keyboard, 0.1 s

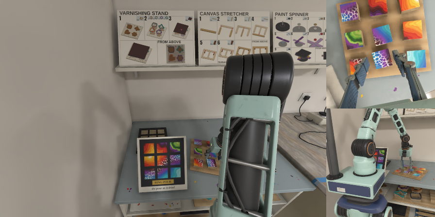R 293 622 476, 4 95 30, 99 0 -11, 63. Base. Camera 1585, 0 52 85, 100 0 0

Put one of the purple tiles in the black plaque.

> f7 s1
